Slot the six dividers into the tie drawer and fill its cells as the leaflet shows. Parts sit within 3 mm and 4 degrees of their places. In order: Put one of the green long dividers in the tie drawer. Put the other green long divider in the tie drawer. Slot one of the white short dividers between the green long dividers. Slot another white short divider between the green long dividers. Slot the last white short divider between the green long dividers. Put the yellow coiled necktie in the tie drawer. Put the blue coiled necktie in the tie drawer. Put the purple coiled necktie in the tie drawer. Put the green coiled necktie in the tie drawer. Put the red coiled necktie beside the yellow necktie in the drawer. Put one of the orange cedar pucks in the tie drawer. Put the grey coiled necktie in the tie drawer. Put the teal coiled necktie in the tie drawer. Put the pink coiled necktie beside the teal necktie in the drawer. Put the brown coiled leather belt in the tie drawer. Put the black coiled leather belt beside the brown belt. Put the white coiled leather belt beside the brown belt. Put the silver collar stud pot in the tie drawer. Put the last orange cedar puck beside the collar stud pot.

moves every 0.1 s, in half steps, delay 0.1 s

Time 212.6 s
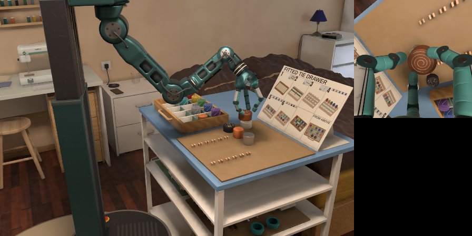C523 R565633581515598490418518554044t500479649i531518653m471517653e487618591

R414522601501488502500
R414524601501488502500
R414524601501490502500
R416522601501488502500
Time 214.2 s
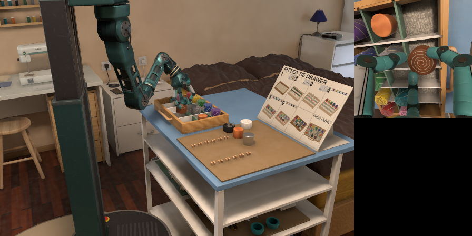C523 R502653655517598495405518527044t500479649i531518653m471517653e448631611

R500502500
hold
hold
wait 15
R498514500497500495500
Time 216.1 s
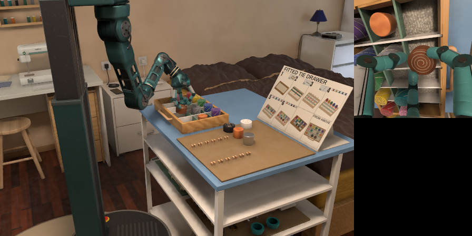C523 R502653655516599495405517527044t500479649i531518653m471517653e448631611

R498526501496500491500
R498538501498500493500
R500544500499500496500
R500542500
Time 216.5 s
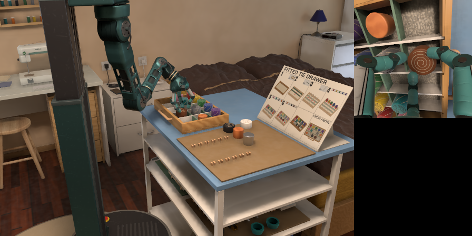C523 R502659655521598493406522527044t500479649i531518653m471517653e446632609

R500532500
R500522500
R500514500
hold
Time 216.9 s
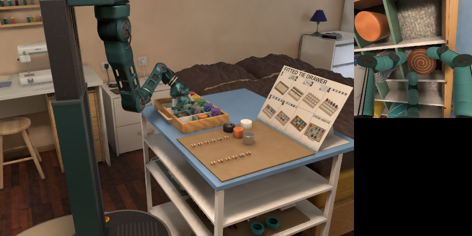C523 R502665655522597493406523527044t500479649i531518653m471517653e445632607

hold
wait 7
Rt500496501i488493496m512493496
Rt500488502i497498498m502499498
Rt500482503i503502499m495503499
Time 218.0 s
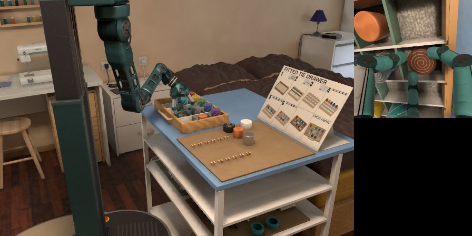C523 R502665655522597493406523527045t500477650i531518653m471517653e445632607

Rt500485503i505503500m494504500
Rt500492501m493504500
Rm497502500
hold
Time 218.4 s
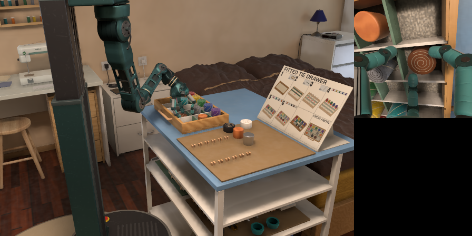C523 R502665655522597493406523527062t500460653i534520653m467519652e445632607

R500500500m498501501
R502480499m497502501
R507458496
R535454475500502500500m499500500
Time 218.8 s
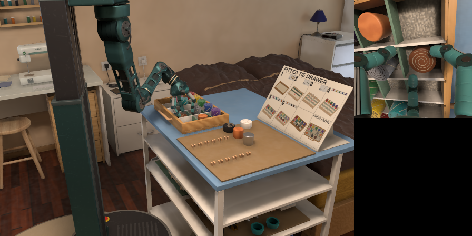C523 R502662655522597493406523527065t500460652i535520653m464521653e445632607

R565464452500504502500m501500500
R589480439501504502500
R600492436501504502500
R606498437501506502500
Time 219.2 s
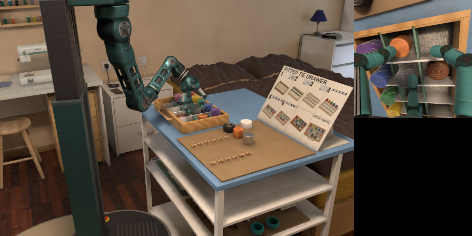C523 R517655645520598494407521529065t500460652i535520653m464521653e450632607

R609502442500506502500
R610506444500504500500
R610510446502504500500
R602516451502504500500
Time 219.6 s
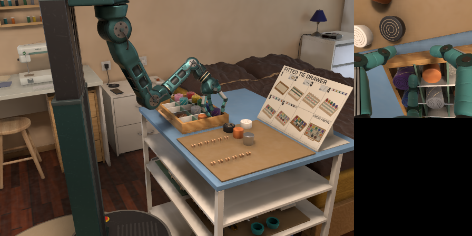C523 R543655631517598494407518533065t500460652i535520653m464521653e466627606

R590524458500504500500
R565534470
R541538485500502498500
R518528494
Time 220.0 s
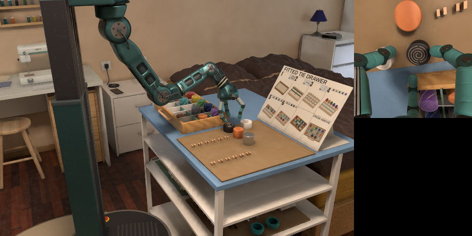C523 R557661624516599494408517535065t500460652i535520653m464521653e474624606

R504512499
hold
hold
hold
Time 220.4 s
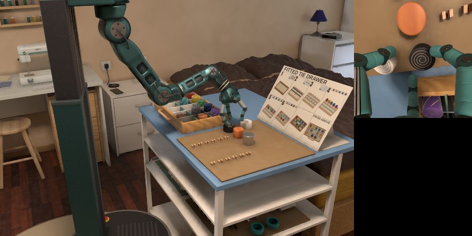C523 R558663623516598494408518536065t500460652i535520653m464521653e475624605

hold
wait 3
R501512502t500496500i503502500m497502500
R501520502500500502500
R501522502m498501500
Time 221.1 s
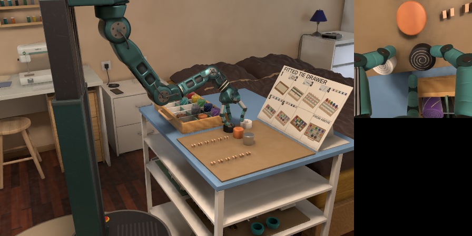C523 R559664624516598494408517536068t500458652i537521653m463521653e474624605

R502520500
R500518500
R500512500
hold
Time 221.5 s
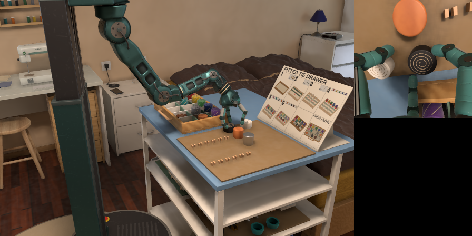C523 R559668624516599494408517536072t500456652i538522653m462522653e474624605

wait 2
Rt500505500i495497500m505497500
R500504498500498498500t500511500i490494500m510494500
Rt500512500i489494500m511494500
R500502500t500511500i496498500m510494500
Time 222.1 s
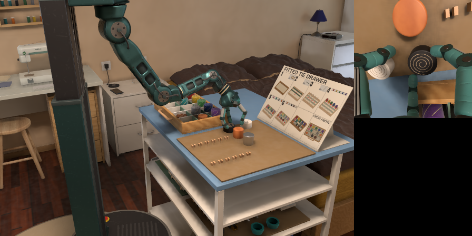C523 R559668624517598494408518535058t500464652i533519653m468519653e474624605

Rt500499499i496498498m504498498
R502504500t500499499i492495497m507496497
hold
R500502500
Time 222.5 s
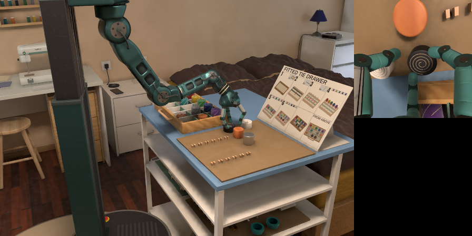C523 R559668624517598494408518535054t500467652i532519653m470517653e474624605

R500502500t500504500i491495498m508495498
R500498500t500505499i490494497m509495497
R500476500t500505499i489494497m511494497
R497450503t500503499i488493496m512493496
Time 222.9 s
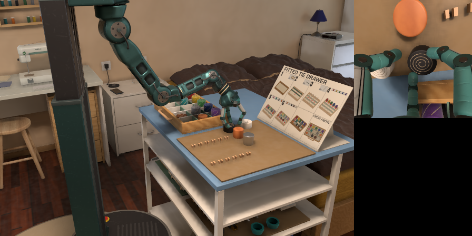C523 R559667624516598494408517535049t500471651i530517652m470517652e474624605

R487424511t500503499i487492496m513492496
R472412522i486492495m514492495
R449420539
R427438556
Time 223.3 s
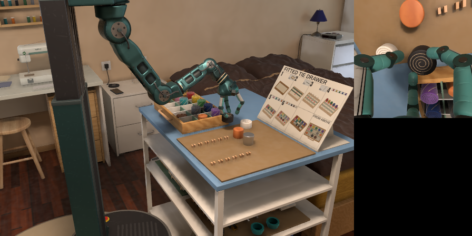C523 R556652626517598494408518535047t500474650i530517652m470517653e475623607

R412464567
R405486572
R402498573
R402502575
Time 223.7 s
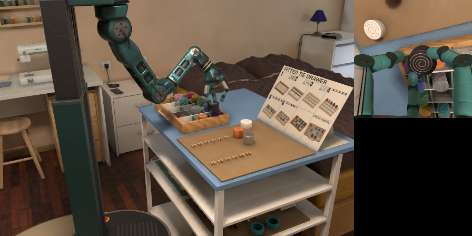C523 R538643639517598494408518535047t500475650i530517652m470517653e468624613

R402504575
R402504575
R402508575
R404514573
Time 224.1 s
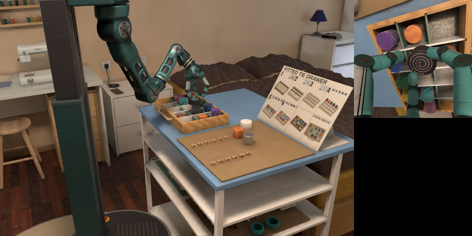C523 R517643655517598494408518535047t500475650i530517652m470517653e458626619

R412526565
R427536554
R452544536
R475544519
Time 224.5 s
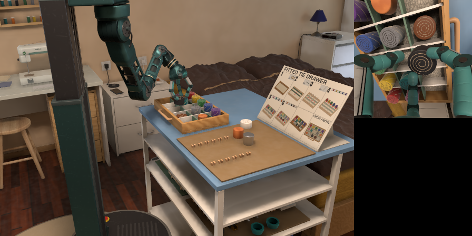C523 R498648669517598494408518535047t500475650i530517652m470517653e450625624

R490530508
hold
hold
hold
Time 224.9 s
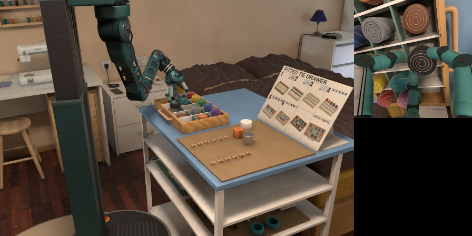C523 R495654672517598494408518535047t500475650i530517652m470517653e448626624

hold
hold
R500500498
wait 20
R500514500500500498500
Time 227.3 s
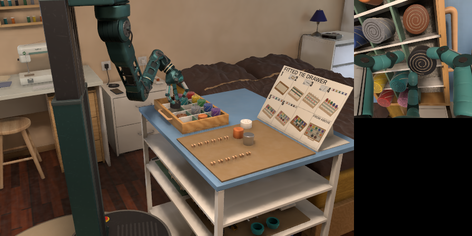C523 R495653672517598494408518535047t500475650i530517652m470517653e448626624

R500528500499500498500
R500540500499500498500
R500544502
R500540500
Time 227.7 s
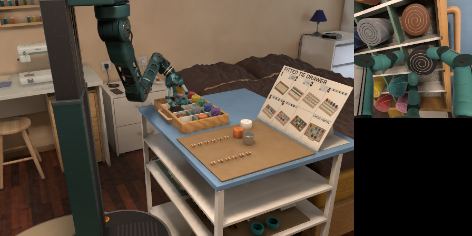C523 R495658672518598493408519535047t500475650i530517652m470517653e448627622

R500532500
R500522500
R500514500
hold
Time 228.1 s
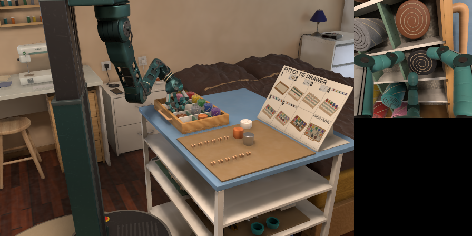C523 R495665672518598493408519535047t500475650i530517652m470517653e447627621

hold
hold
hold
hold
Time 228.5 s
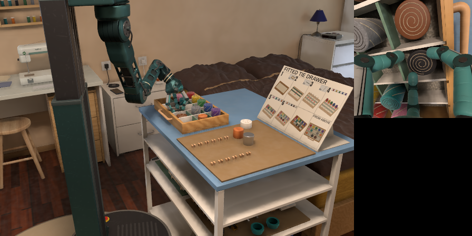C523 R495666672518598493408519535047t500475650i530517652m470517653e447628620

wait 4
Rt500498500i489494496m511494496
Rt500491502i497498499m503498499
Rt500486503i503502500m496502500
Rt500488502i505503500m494503500
Ri506503500m494504500
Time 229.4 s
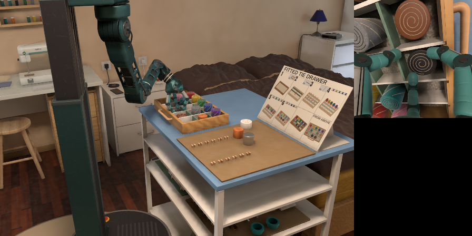C523 R495666672518598493408519535053t500466652i530518652m470517652e447628620

Rm497502500
Rm498501500
R500502500m498501500
R500482500i504502501
R504456499i504502501m497501500
